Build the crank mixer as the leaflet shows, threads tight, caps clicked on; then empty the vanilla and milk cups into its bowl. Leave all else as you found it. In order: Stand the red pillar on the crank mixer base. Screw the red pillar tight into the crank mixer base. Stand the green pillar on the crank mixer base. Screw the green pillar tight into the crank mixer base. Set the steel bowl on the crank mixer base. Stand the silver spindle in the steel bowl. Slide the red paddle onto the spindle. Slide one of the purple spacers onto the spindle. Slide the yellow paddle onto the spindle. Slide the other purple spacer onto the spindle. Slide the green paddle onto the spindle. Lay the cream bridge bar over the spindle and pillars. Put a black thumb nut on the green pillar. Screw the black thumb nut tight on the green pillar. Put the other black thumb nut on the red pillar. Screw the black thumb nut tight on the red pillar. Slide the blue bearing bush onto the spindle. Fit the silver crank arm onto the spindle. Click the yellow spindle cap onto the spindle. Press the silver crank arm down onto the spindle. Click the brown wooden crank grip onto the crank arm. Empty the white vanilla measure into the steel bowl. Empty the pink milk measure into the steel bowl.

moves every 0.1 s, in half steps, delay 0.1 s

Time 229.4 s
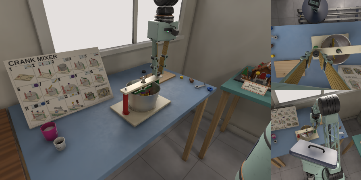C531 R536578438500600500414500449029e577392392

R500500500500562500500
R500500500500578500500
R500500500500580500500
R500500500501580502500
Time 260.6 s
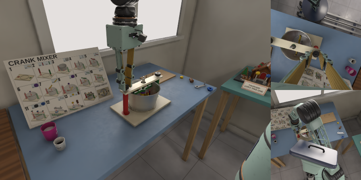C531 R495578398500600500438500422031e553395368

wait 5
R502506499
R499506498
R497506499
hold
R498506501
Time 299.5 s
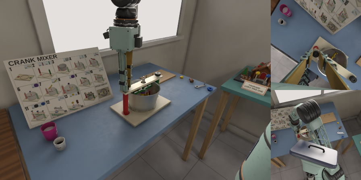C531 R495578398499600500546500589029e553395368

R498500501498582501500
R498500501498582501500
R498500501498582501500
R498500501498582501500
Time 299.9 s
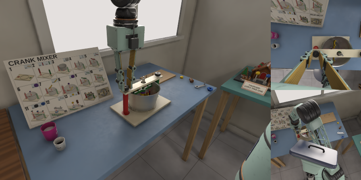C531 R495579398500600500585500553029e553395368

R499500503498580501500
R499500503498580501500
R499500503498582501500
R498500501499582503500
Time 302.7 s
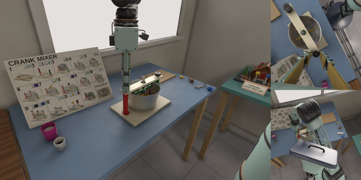C531 R495579398499600500524500403041e553395369

R500500500500416500500
R500500500500418500500
R500500500500418500500
R500500500500416500500
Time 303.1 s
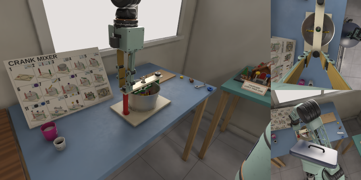C531 R495579398499600500576501435041e553395369

R501500502500416500500
R500500500503416501500
R500498500503416501500
R500500500500416500500
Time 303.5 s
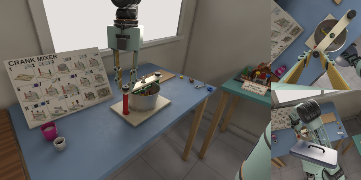C531 R495579398499600500600501493041e553395368

R500500500500418500500
R500500500500418500500
R500500500502416499500
R500500500502424499500
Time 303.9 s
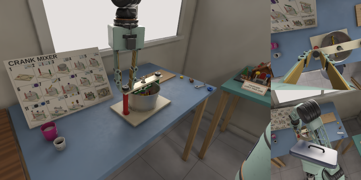C531 R495579399499600500585501552041e553395369

R500500500500454500500
hold
hold
R499500498500502500478
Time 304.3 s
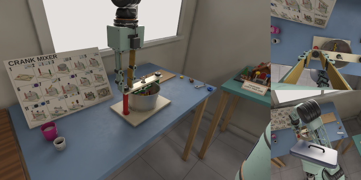C531 R495579399499600500573501568041e553395369

hold
hold
hold
hold
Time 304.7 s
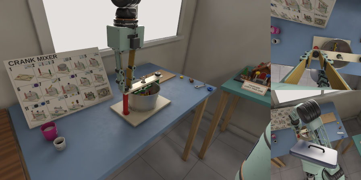C531 R495579398499600500573501568031e553395369

hold
R500502500500508500500
R500502500500536500500
R500502500500566500500
R500502500500578500500
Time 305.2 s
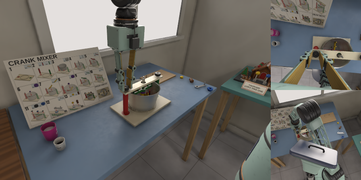C531 R495579398499600500580501560031e553395369

R500502500500580500500
R500502500498582501500
R500502500498582501500
R500502500498582501500
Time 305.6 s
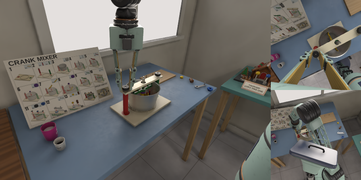C531 R495579398499600500600501505031e553395368

R500502500498580501500
R500502500498580501500
R498502501498580501500
R498502501500580500500
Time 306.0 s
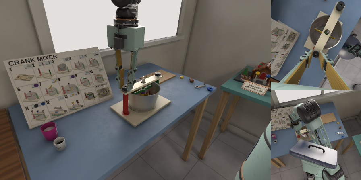C531 R495579398499600500585501447031e553395368

R498502501500580500500
R497502499500582500500
R498500501498582501500
R498500501498582501500
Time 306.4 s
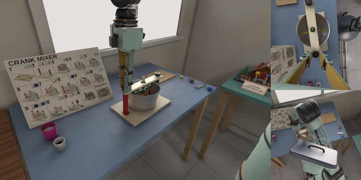C531 R495579398500600500540500408029e553396368

R498500501498582501500
R500500500500486500500
hold
hold
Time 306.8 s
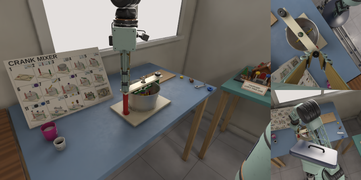C531 R495579398499600500509500400029e553396369

hold
hold
R501500502500506500500
R501500502500514500500
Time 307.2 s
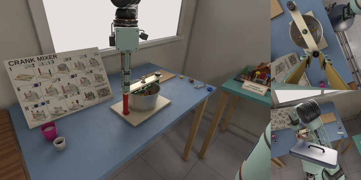C531 R495579398499600500515500401029e553396369

R501500502500522500500
R500500500500526500500
R500500500500526500500
R500500500500524500500
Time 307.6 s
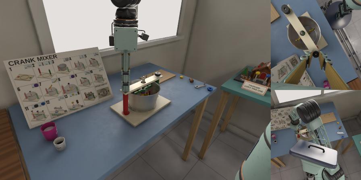C531 R495579398499600500501500400029e553395369

R500500500500518500500
hold
hold
R501500502500506500512
hold
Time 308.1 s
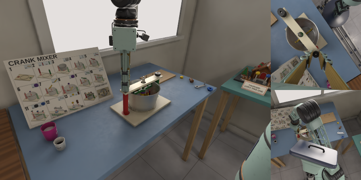C531 R495579398499600500496500400029e553395369

hold
R500500500
hold
hold
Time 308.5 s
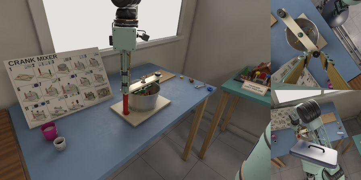C531 R495579398499600500494500400041e553395369

hold
hold
R500480500
R504460502
R521454510
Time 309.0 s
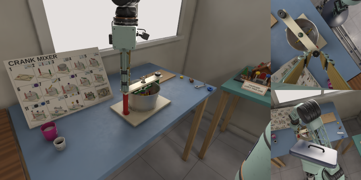C531 R495575398499600500493500400041e556393367

R543462522500504500527
R574474538499508498500
R602480551499512498500
R612490559502516499500
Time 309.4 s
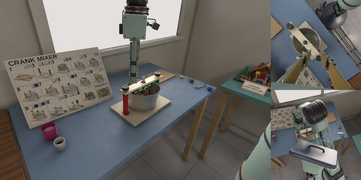C531 R510568406499600499488499401062e568387369

R614496560502520499500
R616500559501520497500
R618504562501520494500
R619508559501520494500
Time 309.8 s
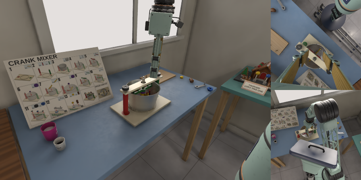C531 R535568419497600499474498403068e582383376

R616512559501520494500
R617512560503520493500
R617514560503520493500
R617518560504520495500
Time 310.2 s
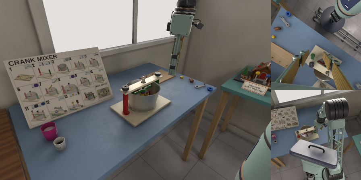C531 R559570431498600499460498408068e594383385

R619522559504520495500
R616522559503520493500
R617524560503520493500
R617528560501520494500
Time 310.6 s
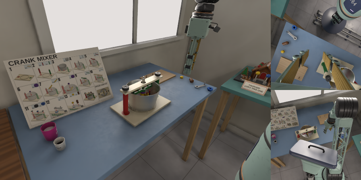C531 R584575444497600499447498415068e607385396

R616532559501520494500
R613538561503520493500
R612542559503520493500
R609550556503518493500
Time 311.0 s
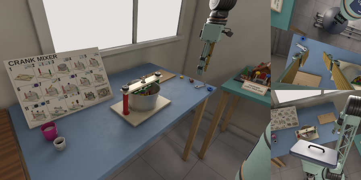C531 R608582456497600499435497424068e620390410

R605558552503518493500
R583562544503514493500
R561562532503508493500
R535554518504504495500
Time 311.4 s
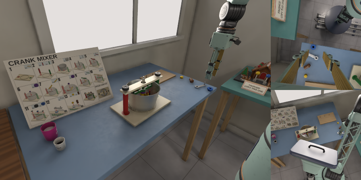C531 R625593465498600499428497430068e629397422

R517542508
R505526504
R501514502
R500506500
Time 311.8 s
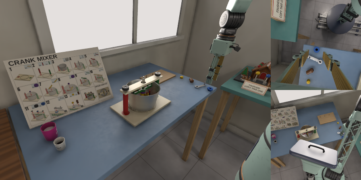C531 R628601466499600500428499431068e631404431

hold
hold
hold
R503520491500502500500
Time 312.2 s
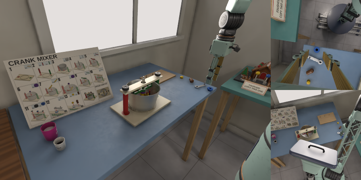C531 R628601466500600500428500431068e631404431

R506540484
R505550490500502500500
R502544496
R500532500
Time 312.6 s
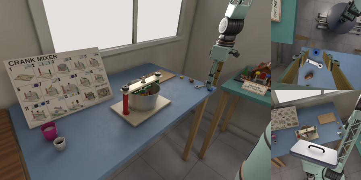C531 R629609464500600500427500432068e631409436

R500518500
R500506500
R500502500
hold
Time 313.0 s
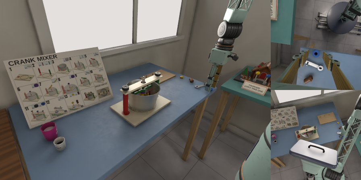C531 R629613464500600500427500432068e631413440

R500500500500500500460
R500502500500500500460
R500502500500500500460
R500500500500500500463
hold
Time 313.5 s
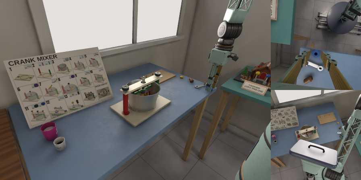C531 R629613464500600500427500432047e631413440

hold
hold
hold
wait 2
R497476499
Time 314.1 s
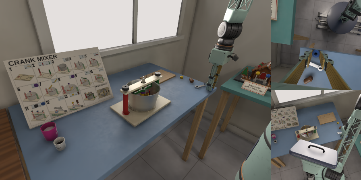C531 R629613464500600500427500432034e631413440

R493448497500496500500
R475418487499486498500
R453406483499474498500
R428406470499464498500
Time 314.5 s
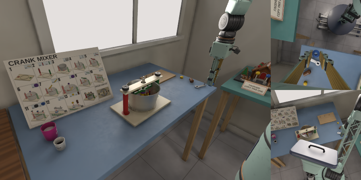C531 R624598462501600501434501425034e627401426

R412416464498458501500
R402428458497454502500
R396434457497454502500
R391444456495454503500
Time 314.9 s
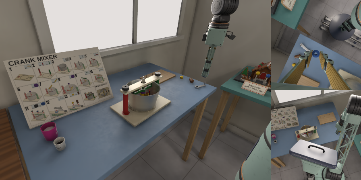C531 R607583455502600501457502410034e618391411

R389450453495454503500
R386456452496454505500
R385458450496454505500
R383464451496454505500
